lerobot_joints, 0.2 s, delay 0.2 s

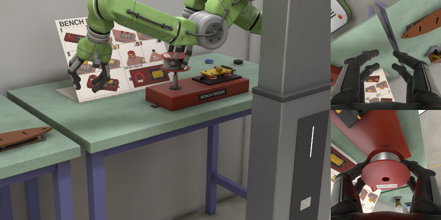R joints -47 -32 60 92 138 129 32, 327 91 145, 15 26 -95, -86 50 0, 65, tips 18 -41 146, 18 40 146, -18 42 146, -18 -42 146. L joints 78 -50 79 84 155 132 -56, 244 480 157, 41 4 -91, 42 88 22, 30, tips 18 23 146, 18 -23 146, -18 -23 147, -18 23 147. Torso joints 800. Base. Camera -1003 1163 569, 75 -58 -33, -61 -79 0
{"right_j1.pos": -46.9, "right_j2.pos": -32.1, "right_j3.pos": 60.3, "right_j4.pos": 92.1, "right_j5.pos": 137.6, "right_j6.pos": 129.2, "right_j7.pos": 32.3, "right_grip.pos": 52, "right_thumb_x.pos": 18.5, "right_thumb_y.pos": -41.4, "right_thumb_z.pos": 146.3, "right_index_x.pos": 18.4, "right_index_y.pos": 40.0, "right_index_z.pos": 146.2, "right_middle_x.pos": -18.4, "right_middle_y.pos": 41.7, "right_middle_z.pos": 146.0, "right_ring_x.pos": -18.4, "right_ring_y.pos": -42.4, "right_ring_z.pos": 145.7, "left_j1.pos": 77.6, "left_j2.pos": -49.5, "left_j3.pos": 78.7, "left_j4.pos": 84.5, "left_j5.pos": 155.3, "left_j6.pos": 132.3, "left_j7.pos": -55.8, "left_grip.pos": 24, "left_thumb_x.pos": 18.5, "left_thumb_y.pos": 22.9, "left_thumb_z.pos": 146.1, "left_index_x.pos": 18.4, "left_index_y.pos": -23.3, "left_index_z.pos": 146.2, "left_middle_x.pos": -18.4, "left_middle_y.pos": -23.0, "left_middle_z.pos": 146.7, "left_ring_x.pos": -18.4, "left_ring_y.pos": 23.0, "left_ring_z.pos": 146.8, "t1.pos": 799.7, "forward.pos": 0.0, "left.pos": 0.0, "turn_left.pos": 0.0}

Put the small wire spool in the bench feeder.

{"right_j1.pos": -46.9, "right_j2.pos": -31.5, "right_j3.pos": 55.7, "right_j4.pos": 92.8, "right_j5.pos": 140.8, "right_j6.pos": 124.0, "right_j7.pos": 35.3, "right_grip.pos": 40, "right_thumb_x.pos": 18.1, "right_thumb_y.pos": -21.2, "right_thumb_z.pos": 143.3, "right_index_x.pos": 18.4, "right_index_y.pos": 5.7, "right_index_z.pos": 137.2, "right_middle_x.pos": -18.4, "right_middle_y.pos": 10.3, "right_middle_z.pos": 139.7, "right_ring_x.pos": -18.4, "right_ring_y.pos": -10.1, "right_ring_z.pos": 139.3, "left_j1.pos": 77.6, "left_j2.pos": -49.6, "left_j3.pos": 78.7, "left_j4.pos": 84.5, "left_j5.pos": 155.3, "left_j6.pos": 132.2, "left_j7.pos": -55.9, "left_grip.pos": 24, "left_thumb_x.pos": 18.5, "left_thumb_y.pos": 22.9, "left_thumb_z.pos": 146.1, "left_index_x.pos": 18.4, "left_index_y.pos": -22.6, "left_index_z.pos": 146.2, "left_middle_x.pos": -18.4, "left_middle_y.pos": -22.3, "left_middle_z.pos": 146.2, "left_ring_x.pos": -18.4, "left_ring_y.pos": 23.1, "left_ring_z.pos": 146.9, "t1.pos": 800.0, "forward.pos": 0.1, "left.pos": 0.0, "turn_left.pos": 0.0}
